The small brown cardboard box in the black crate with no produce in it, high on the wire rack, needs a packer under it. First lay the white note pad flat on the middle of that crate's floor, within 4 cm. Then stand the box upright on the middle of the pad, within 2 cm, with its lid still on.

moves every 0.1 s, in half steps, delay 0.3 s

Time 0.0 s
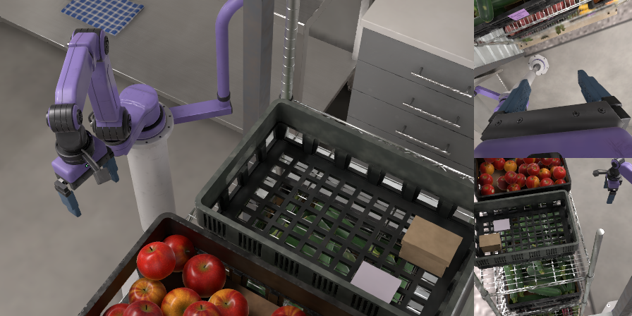C552 R426788453507600497436502423094e422749519

hold
R508490499499500498500
R522472501497500497500
R542454500492498494500
R561438498488498491500
R576434499489498487500
R585436500488498485500
R592440497486498486500
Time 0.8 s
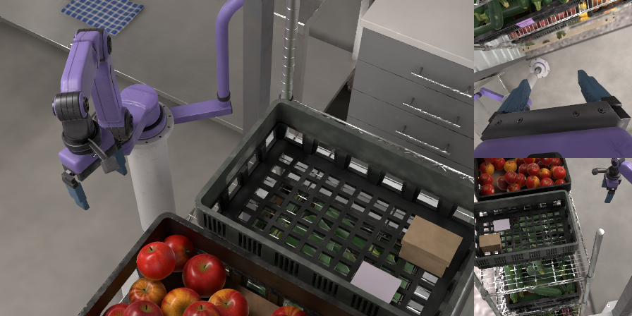C552 R433780453510599493437501422094e424749519

R594446496486496484500
R599450497485496482500
R601452496485496482500
R601456496487496481500
R602460496487496481500
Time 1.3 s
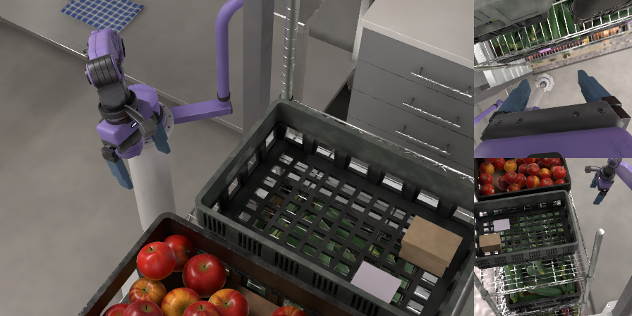C552 R457764452524595481439500421094e431750516

R604464495488496483500
R606470494488496485500
R602488496493496492500
R599510499499494498500
R577536502507494508500e550514474
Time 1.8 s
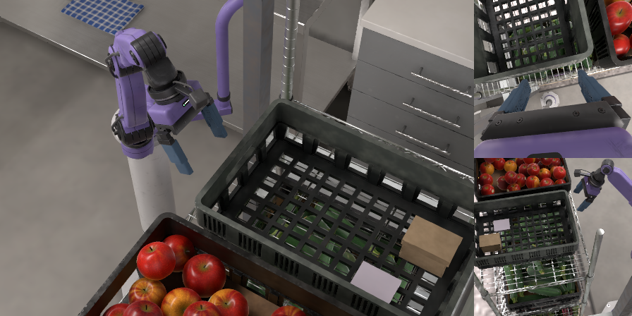C552 R485753451539587471442499419094e442751512

R549554508513496519500e541514477
R524554508514498521500
R512540509512498517500
R502524506508498510500
hold
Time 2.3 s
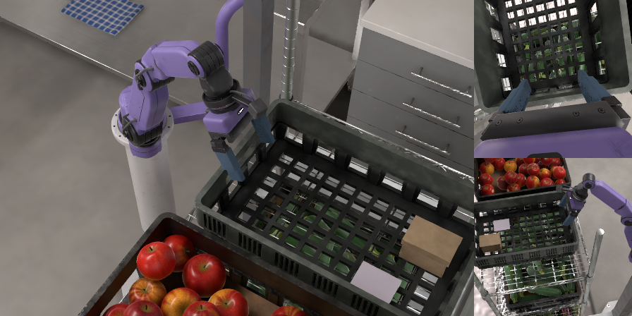C552 R506760452534591477445499416094e456754505

hold
hold
R498500501
R493500505500502500500
R491500505
R489500506
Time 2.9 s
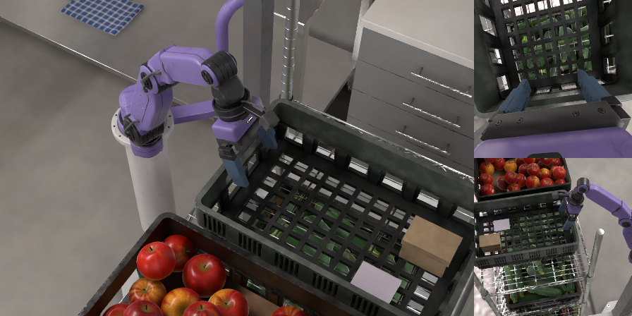C552 R506764453529594481446500416094e459755504

R491500505
R491500505
R488500508
R488500508
R489500506
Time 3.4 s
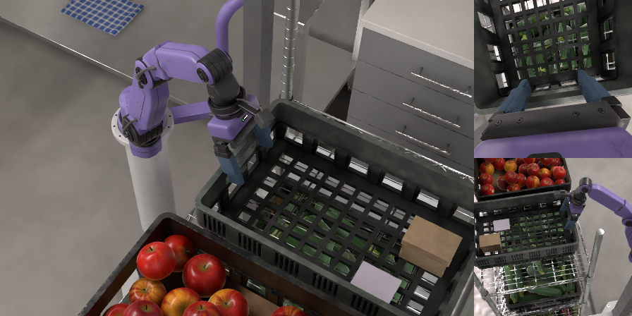C552 R504764454529594481446500416094e456753507

R489500506
R491500505
hold
hold
hold
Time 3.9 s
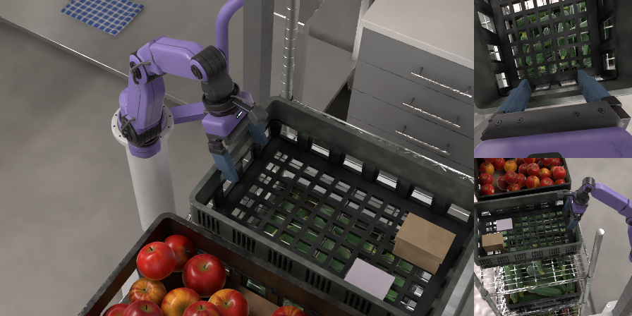C552 R502764456529594481446500416094e453752509

R496500501
R486500509
R472500516
R460500525
R452500532
R446500534
R446500534
